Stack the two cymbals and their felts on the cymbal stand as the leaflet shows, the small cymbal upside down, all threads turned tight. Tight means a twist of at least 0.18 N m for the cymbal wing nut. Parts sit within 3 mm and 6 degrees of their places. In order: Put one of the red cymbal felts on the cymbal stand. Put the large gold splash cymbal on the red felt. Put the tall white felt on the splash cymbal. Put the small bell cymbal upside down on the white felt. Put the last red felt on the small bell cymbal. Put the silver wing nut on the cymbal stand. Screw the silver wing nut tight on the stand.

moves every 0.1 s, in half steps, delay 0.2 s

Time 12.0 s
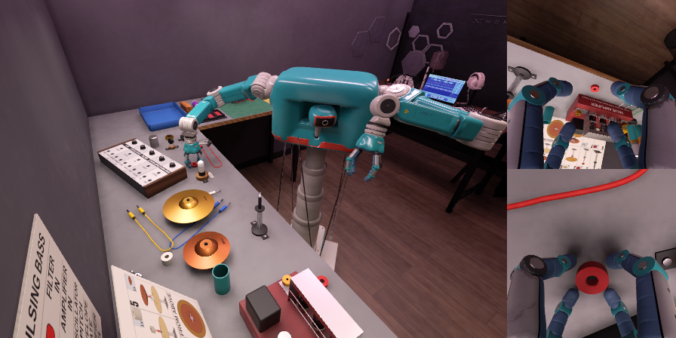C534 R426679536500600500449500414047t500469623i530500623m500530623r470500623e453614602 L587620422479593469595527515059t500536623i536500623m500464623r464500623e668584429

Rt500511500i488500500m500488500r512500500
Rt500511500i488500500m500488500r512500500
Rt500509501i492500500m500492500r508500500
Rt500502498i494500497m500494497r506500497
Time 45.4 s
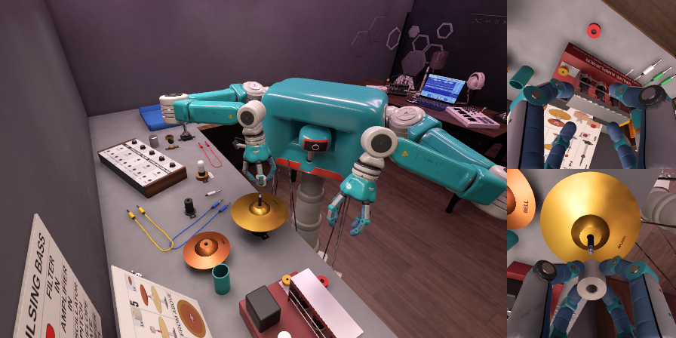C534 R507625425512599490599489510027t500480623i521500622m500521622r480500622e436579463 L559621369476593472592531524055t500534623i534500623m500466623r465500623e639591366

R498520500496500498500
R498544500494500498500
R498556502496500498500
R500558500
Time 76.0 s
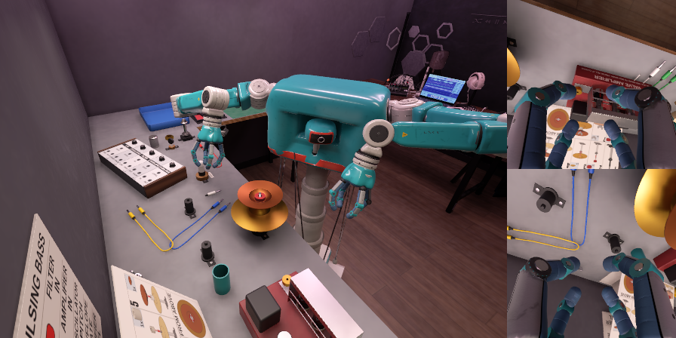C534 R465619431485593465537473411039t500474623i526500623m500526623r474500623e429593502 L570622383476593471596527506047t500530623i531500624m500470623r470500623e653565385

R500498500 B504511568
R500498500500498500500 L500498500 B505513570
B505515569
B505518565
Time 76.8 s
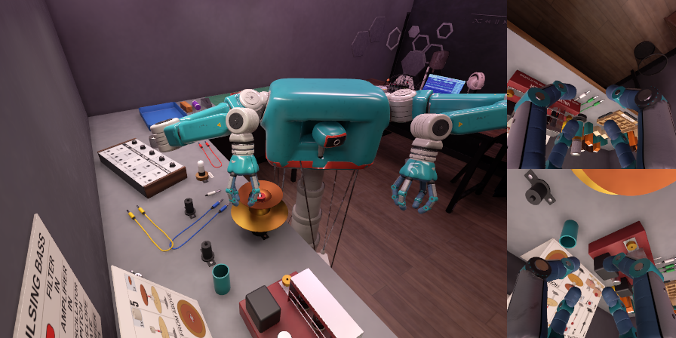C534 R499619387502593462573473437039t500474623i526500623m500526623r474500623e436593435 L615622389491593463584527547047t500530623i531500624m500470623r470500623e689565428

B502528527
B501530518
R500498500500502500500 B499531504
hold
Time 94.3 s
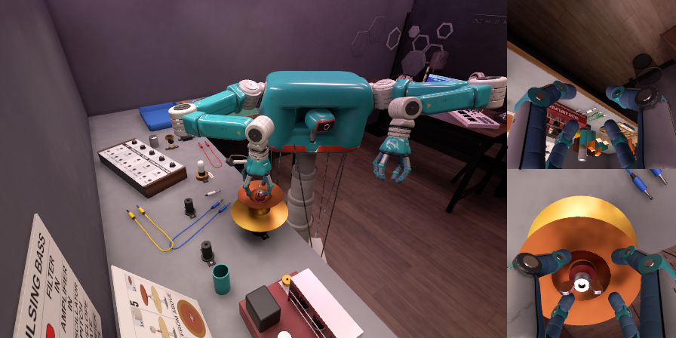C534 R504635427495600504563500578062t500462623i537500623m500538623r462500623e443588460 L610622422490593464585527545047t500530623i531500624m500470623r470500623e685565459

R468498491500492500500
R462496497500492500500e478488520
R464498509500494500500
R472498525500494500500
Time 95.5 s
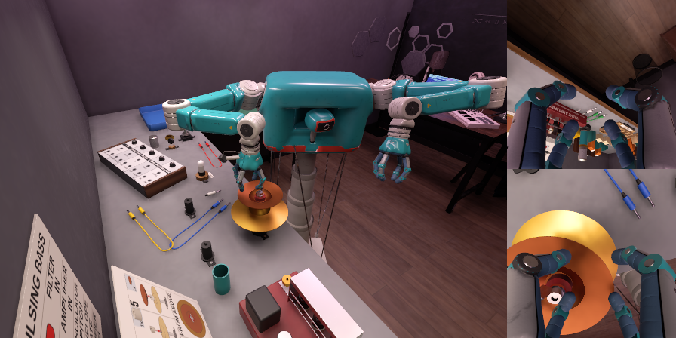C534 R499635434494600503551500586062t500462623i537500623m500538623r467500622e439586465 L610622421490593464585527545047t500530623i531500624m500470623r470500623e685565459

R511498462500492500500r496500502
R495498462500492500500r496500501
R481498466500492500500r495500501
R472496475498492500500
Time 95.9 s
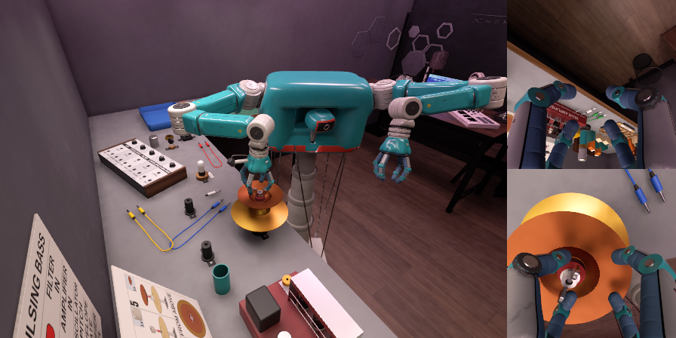C534 R504635428494600504545500589062t500462623i537500623m500538623r466500623e443587460 L610622421490593464585527545047t500530623i531500624m500470623r470500623e685565459

R464496487498494500500r497500500
R460498503500494500500
R466498517500492500500r502500500
R477498528500492500500r504500499
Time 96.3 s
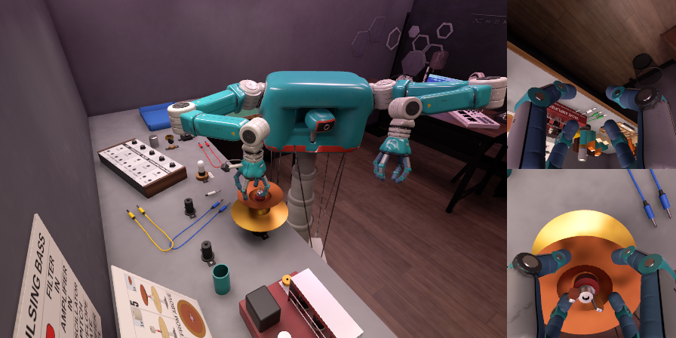C534 R497635423493600503540500592062t500462623i537500623m500538623r459500624e440587463 L610622421490593464585527545047t500530623i531500624m500470623r470500623e685565459

R489498536500492500500r505500499
R503498538500494500500r506500499
R517498534500494500500r506500499
R530498525500492500500r506500500
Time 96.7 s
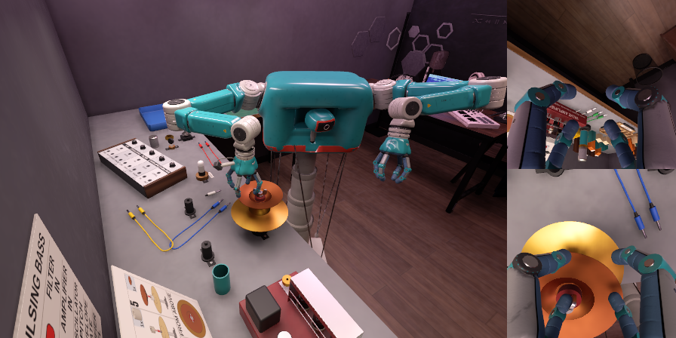C534 R493635429493600502535500594062t500462623i537500623m500538623r459500623e436586468 L610622421490593464585527545047t500530623i531500624m500470623r470500623e685565459

R538498513502490500500r504500500
R540502497502490502500
R534502481500490502500r498500500
R523500470500492500500r496500501
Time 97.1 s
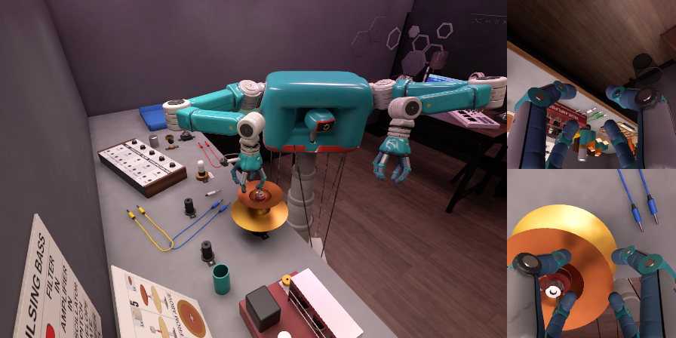C534 R499635432494600502530500595062t500462623i537500623m500538623r467500622e439587464 L610622422490593464585527545047t500530623i531500624m500470623r470500623e685565459

R509498462500492500500r495500501
R493498462500492500500r495500501
R481498466500494500500r494500501
R470498477500494500500
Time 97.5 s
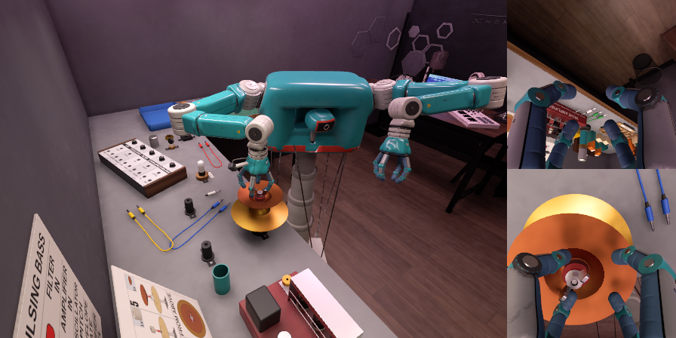C534 R503635426493600502523500597062t500462623i537500623m500538623r465500623e443588460 L610622422490593464585527545047t500530623i531500624m500470623r470500623e685565459

R462498491498492502500
R462496507498492502500
R468496521500494500500r503500499
R479498530500494500500r505500499e474488526
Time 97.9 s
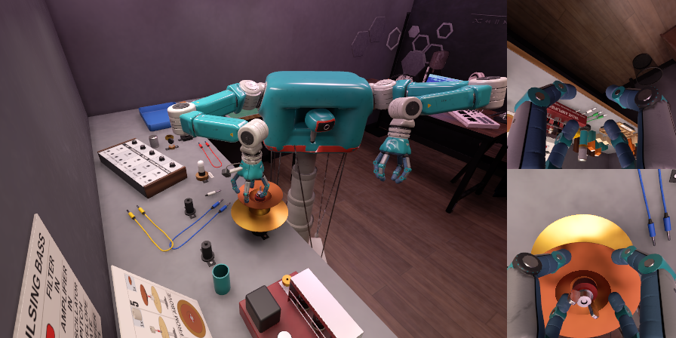C534 R496635421493600501518500598062t500462623i537500623m500538623r458500624e440587463 L610622421490593464585527545047t500530623i531500624m500470623r470500623e685565459

R493498536500492500500r507500499
R509498538500492500500r507500499
R521498532500492500500r507500499
R532500523502490500500
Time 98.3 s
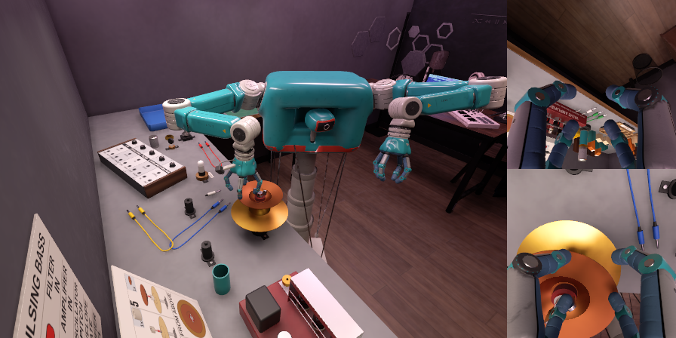C534 R493635427493600500513500599062t500462623i537500623m500538623r460500623e436585468 L610622421490593464585527545047t500530623i531500624m500470623r470500623e685565459

R538500509502490500500
R540502493502492500500r498500501
R532500485500494500500r496500501
R516498490r495500501
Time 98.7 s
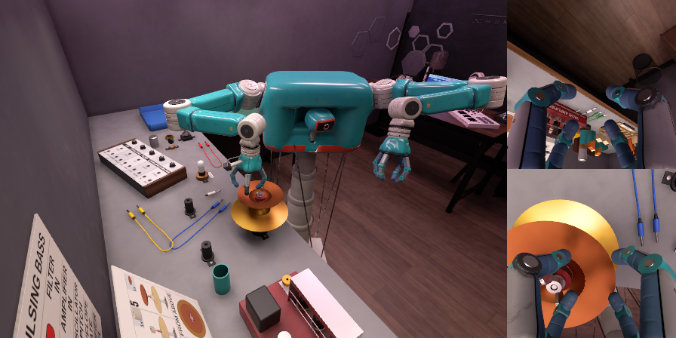C534 R499635430493600500507500600062t500462623i537500623m500538623r468500622e440586464 L610622422490593464585527545047t500530623i531500624m500470623r470500623e685565459

Rr494500501
hold
Rr495500501
hold
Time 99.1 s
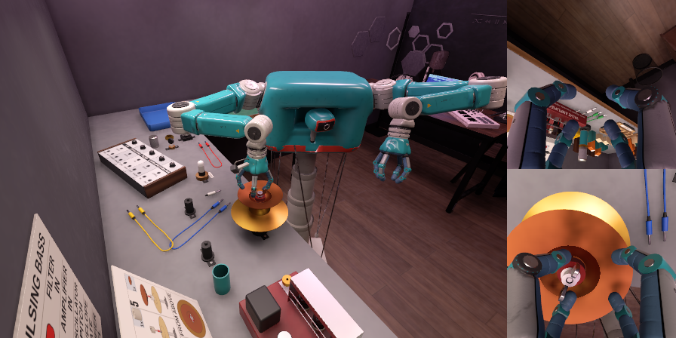C534 R502636428493600500505500600062t500462623i537500623m500538623r464500623e442587462 L610622422490593464585527545047t500530623i531500624m500470623r470500623e685565459

hold
R500498500r497500500
hold
Rr498500500
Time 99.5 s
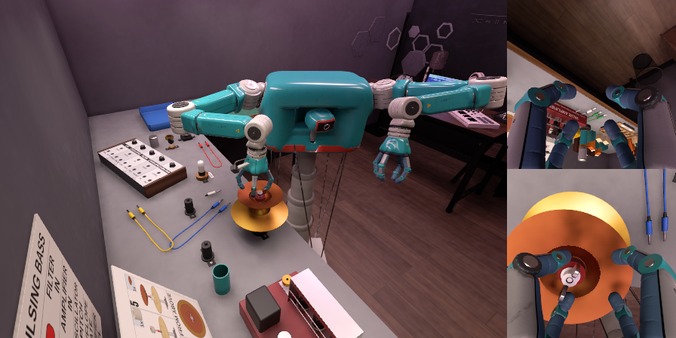C534 R502636428493600500505500600062t500462623i537500623m500538623r462500624e442587462 L610622422490593464585527545047t500530623i531500624m500470623r470500623e685565459

hold
Rr499500500
R502498498
R504498484500496500500r500500499
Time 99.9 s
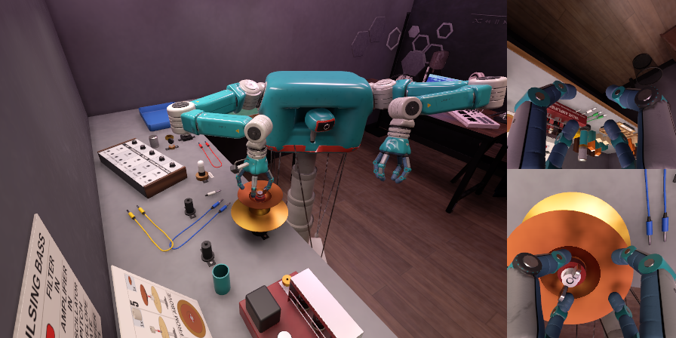C534 R502636428493600500505500600062t500462623i537500623m500538623r461500623e442587462 L610622422490593464585527545047t500530623i531500624m500470623r470500623e685565459

R505498470500494500500
R497498464500494500500
R483496464500492500500
R472496475500492500500r501500501
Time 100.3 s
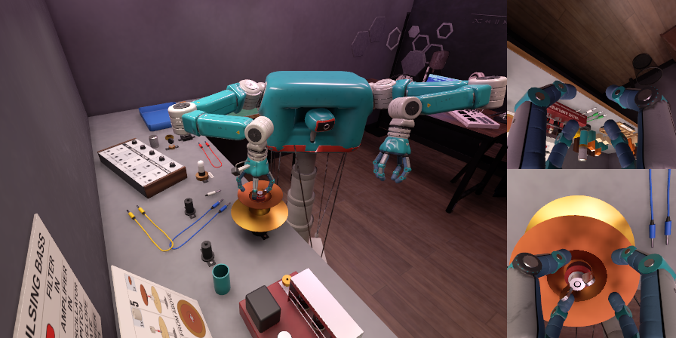C534 R503636424493600500502500600062t500462623i537500623m500538623r461500623e444587460 L610622422490593464585527545047t500530623i531500624m500470623r470500623e685565459

R464498489498494500500
R462498505498494502500
R466498517500492502500r505500500
R477498528500492500500r506500500
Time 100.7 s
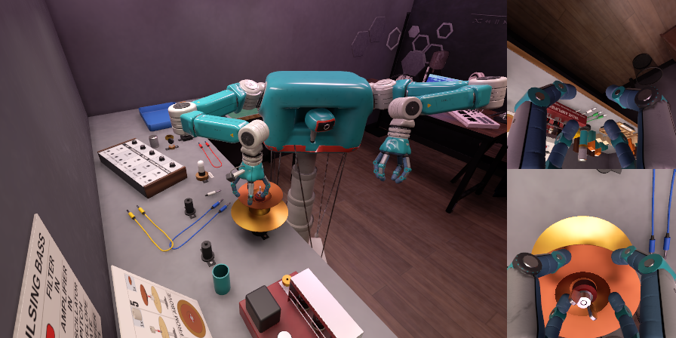C534 R497636419493600500496500600062t500462623i537500623m500538623r458500624e441586463 L610622422490593464585527545047t500530623i531500624m500470623r470500623e685565459

R489498536500492500500r507500499
R503498536500492500500r507500499
R519498534502492500500
R530500525502492500500
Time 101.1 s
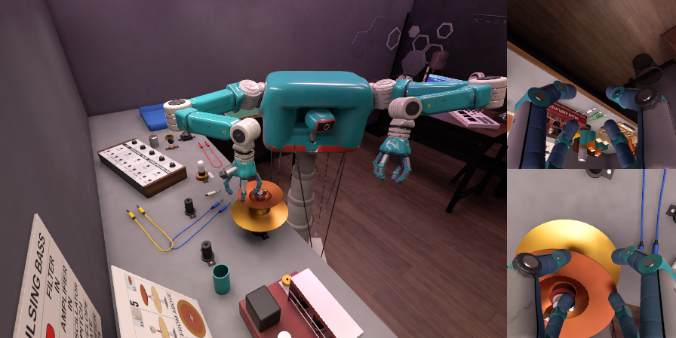C534 R492636424493600499490500600062t500462623i537500623m500538623r462500623e437586467 L610622421490593464585527545047t500530623i531500624m500470623r470500623e685565459

R538502513500492500500r499500500
R540502497500492502500r496500501
R536500483500490502500r494500501
R525498470500492500500r493500501
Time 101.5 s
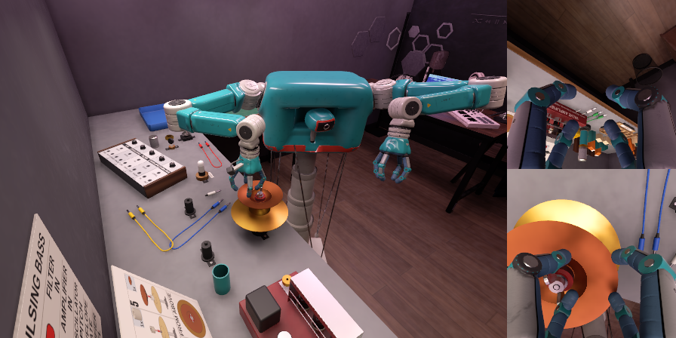C534 R499636428493600499485500599062t500462623i537500623m500538623r469500622e440587463 L610622422490593464585527545047t500530623i531500624m500470623r470500623e685565459

R511498462500492500500r493500501
R495496462500492500500
R481496466500494500500r496500500
R470498479498494500500
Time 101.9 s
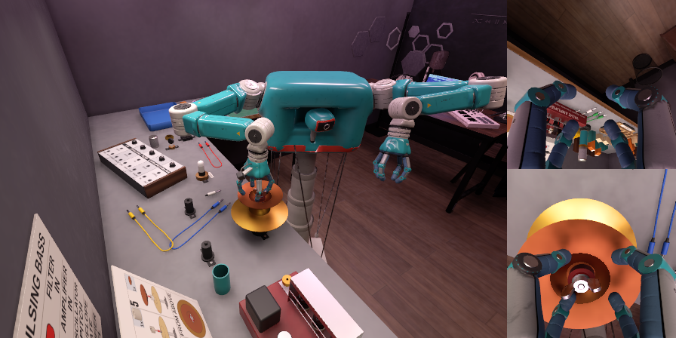C534 R503636421493600499478500598062t500462623i537500623m500538623r461500623e445587459 L610622422490593464585527545047t500530623i531500624m500470623r470500623e685565459

R464498491498492500500r502500499
R464498507500492500500r504500499
R468498521500494500500r506500499
R481498530500494500500r508500499
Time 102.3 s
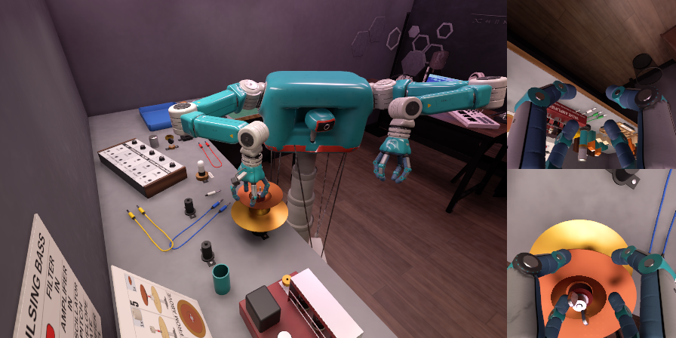C534 R496636417493600498472500596062t500462623i537500623m500538623r456500623e441587462 L610622422490593464585527545047t500530623i531500624m500470623r470500623e685565459

R493498538500492500500r508500500
R507498540500490502500r508500500
R519500538502490502500r508500500
R531500527502490500500r504500500
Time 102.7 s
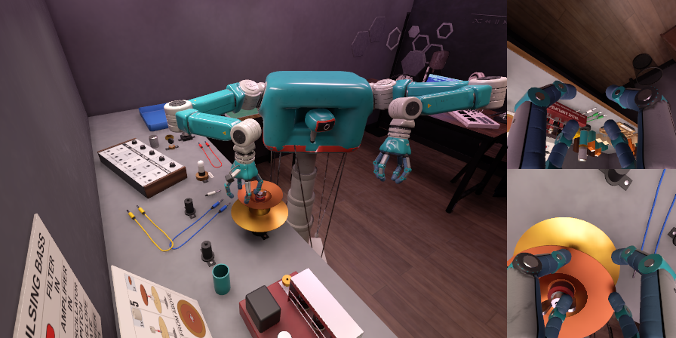C534 R493636422493600497468501595062t500462623i537500623m500538623r460500623e438586466 L610622421490593464585527545047t500530623i531500624m500470623r470500623e685565459

R540500511502490500500e522500478
R540500491500492500500r496500501
R532500479500492500500r494500501
R518498484r493500501
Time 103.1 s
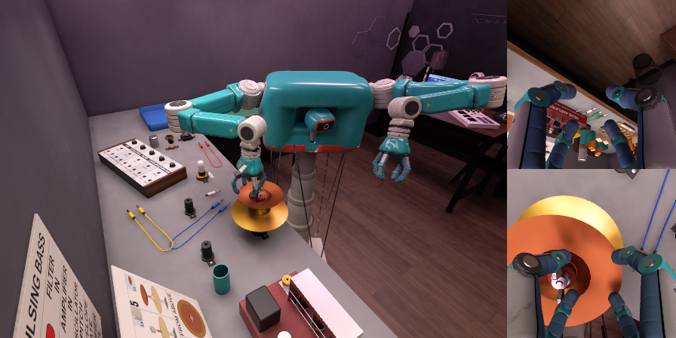C534 R500636426493600498462500592062t500462623i537500623m500538623r470500622e441586462 L610622422490593464585527545047t500530623i531500624m500470623r470500623e685565459

Rr492500501
Rr493500501
Rr494500500
Rt500503500i497500500m500496500r502500500
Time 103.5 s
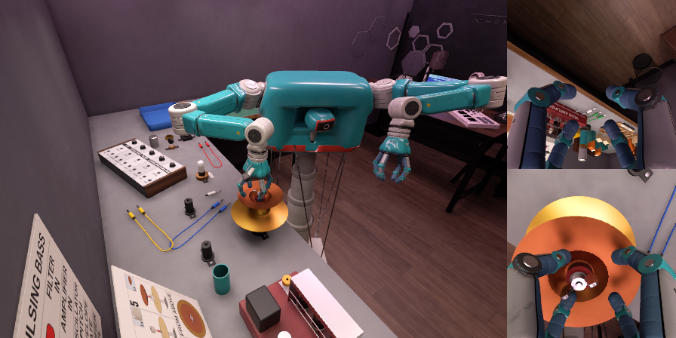C534 R503636423493600498459499591062t500462623i537500623m500538623r464500623e444587460 L610622422490593464585527545047t500530623i531500624m500470623r470500623e685565459

R504498500t500512500i488500500m500488500r512500500
R506500502500502498500i488500500m500488500
R506500502t500512500i488500500m500488500r512500500
R504500500500502498500t500511500i488500500m500488500r514500499
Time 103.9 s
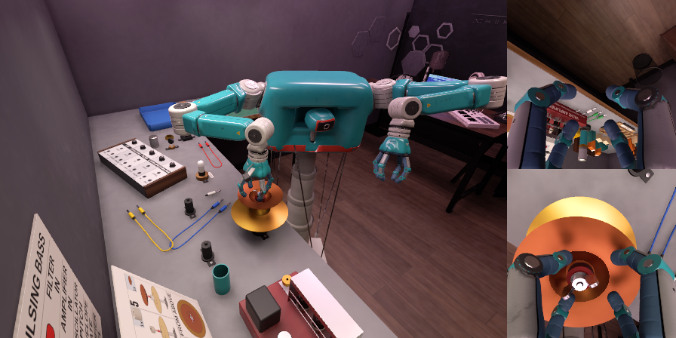C534 R504636423494600498459499591050t500469623i532500623m500532623r466500624e444587460 L610622422490593464585527545047t500530623i531500624m500470623r470500623e685565459

R502502500500500496500t500503499i496500499m500496499r506500498
R502502500t500511495i484500493m500484493r520500492
R502500500502502498500t500519490i472500484m500472484r532500483
R504500500502502498500t500525485i466500476m500466476r539500475
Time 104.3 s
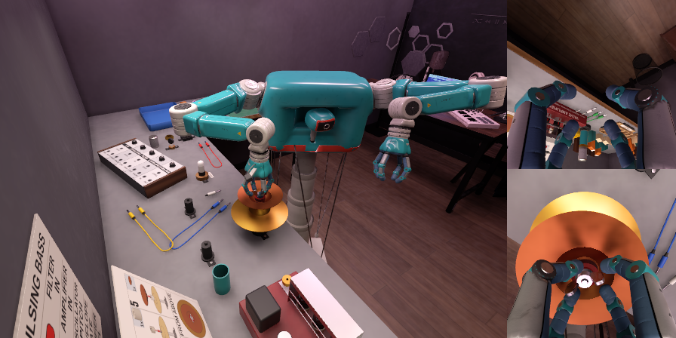C534 R505637424496600498459500591028t500479623i521500623m500521623r473500624e444588460 L610622422490593464585527545047t500530623i531500624m500470623r470500623e685565459

R504498500500502498500t500517490i472500480m500476483r536500477
R506500500500502496500t500506497m500479485r534500478
R508500502t500498503i475500484m500482489r530500482
R508502502500506496500t500493505i482500491m500490495r521500489
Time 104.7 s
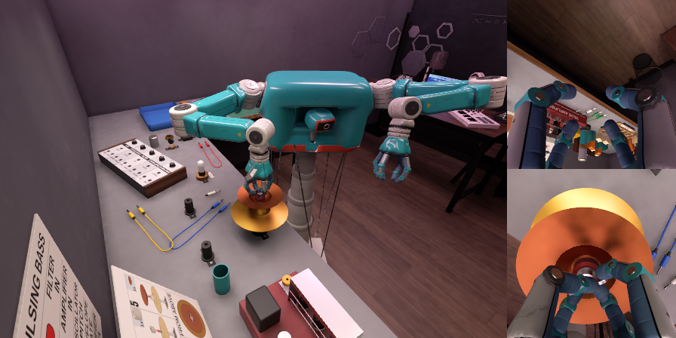C534 R506637424497600499458499591000t500500611i515500620m500508617r480500622e444588460 L610622422490593464585527545047t500530623i531500624m500470623r470500623e685565459

Rt500489507i491500496m500499500r511500495
Rt500485509i502500503m500512506r501500501
Rm500514507
Rt500493504i503500502m500512505r499500501
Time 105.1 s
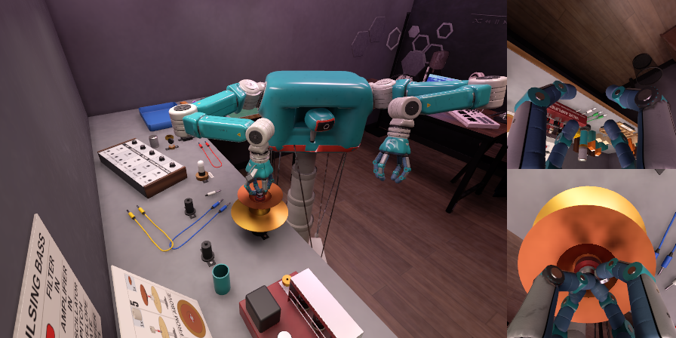C534 R506637424498600499457500590002t500492618i516500621m500508618r482500622e444588460 L610622422490593464585527545047t500530623i531500624m500470623r470500623e685565459

R502502500502510498500t500497501i499500501m500509504r501500501
R500500500500544498500m500501500
R500500500500584498500m500498499
R500498500500498500500i496500499m500498499
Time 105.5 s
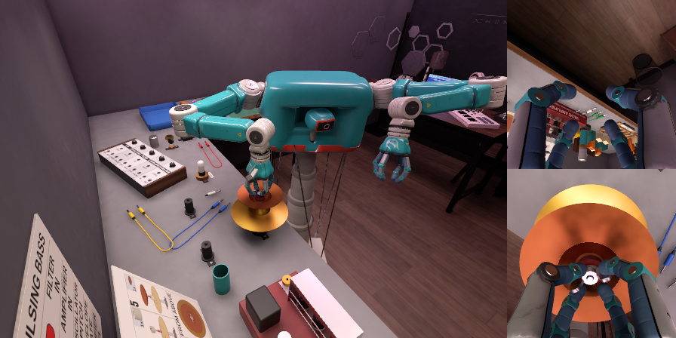C534 R507637425499600500462500593023t500483623i520500624m500520624r482500623e444589460 L610622422490593464585527545047t500530623i531500624m500470623r470500623e685565459

Ri494500499
Ri494500499r499500500
Ri495500499
Rr499500500
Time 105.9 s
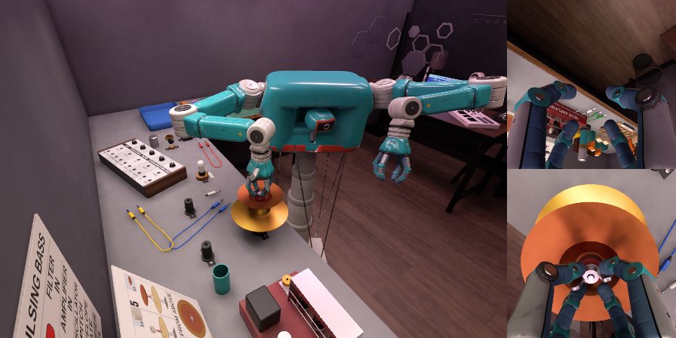C534 R507637425499600499455500589022t500482623i520500624m500518623r483500624e444589460 L610622422490593464585527545047t500530623i531500624m500470623r470500623e685565459

Ri495500498
R500498502500516500500
R500498502500524500500i494500497
R500498502500500500500
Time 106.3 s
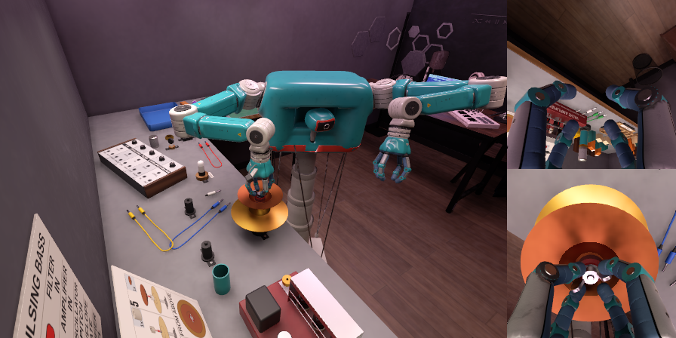C534 R507637425499600500462500593022t500482623i519500624m500518623r482500624e444589460 L610622422490593464585527545047t500530623i531500624m500470623r470500623e685565459

Ri493500497r501500499
Ri493500497
hold
Ri493500497
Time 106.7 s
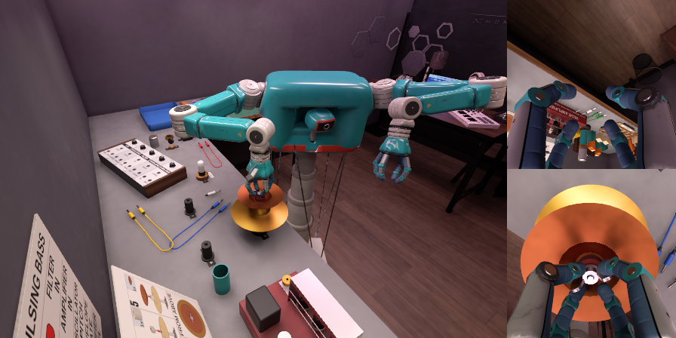C534 R507637424499600499460500592022t500482623i519500624m500518623r481500623e444589460 L610622422490593464585527545047t500530623i531500624m500470623r470500623e685565459

Rt500499500i494500497m500501500r501500499
R502484502500490500500t500496500i497500497m500503500r498500499
R502464502500470500500
R500428508500468500500i498500497r498500499
